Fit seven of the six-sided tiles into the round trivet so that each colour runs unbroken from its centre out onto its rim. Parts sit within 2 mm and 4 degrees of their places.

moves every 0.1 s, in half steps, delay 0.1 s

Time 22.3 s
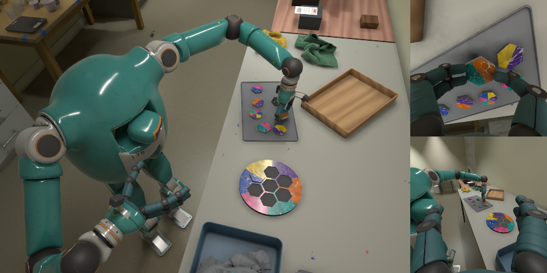C551 R466646336559506580581496441126t500425646i512574647m488574647e381697302 L567720454500600500451500413042t500532630i512473630m488473630e518655510

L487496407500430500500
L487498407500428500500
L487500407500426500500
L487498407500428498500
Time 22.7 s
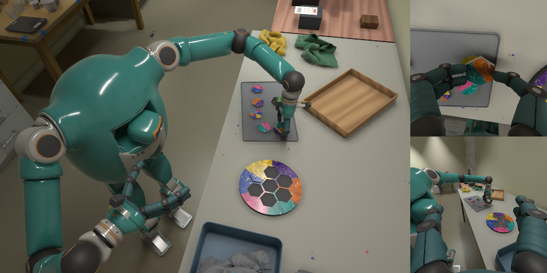C551 R466646336559506580581496441126t500425646i512574647m488574647e381697302 L564720434500600500502500400042t500532630i512473630m488473630e525663497

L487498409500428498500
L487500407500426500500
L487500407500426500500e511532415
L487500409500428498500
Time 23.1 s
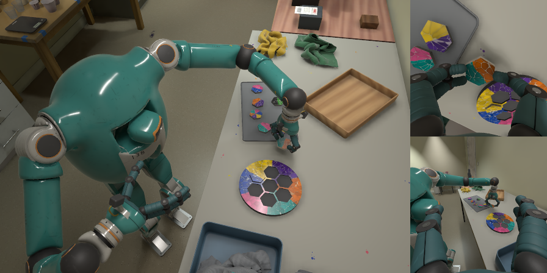C551 R466646336559506580581496441126t500425646i512574647m488574647e381697302 L562720414500600500554500416042t500532630i512473630m488473630e530670480

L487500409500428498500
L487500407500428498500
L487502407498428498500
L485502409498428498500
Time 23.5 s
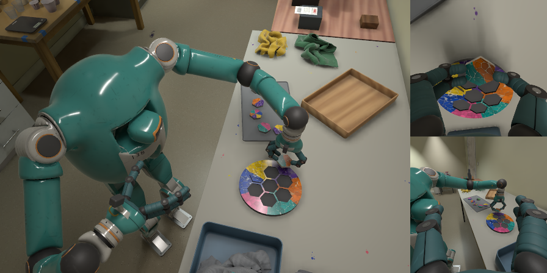C551 R466646336559506580581496441126t500425646i512574647m488574647e381697302 L559720394500600500590500456042t500532630i512473630m488473630e530674461

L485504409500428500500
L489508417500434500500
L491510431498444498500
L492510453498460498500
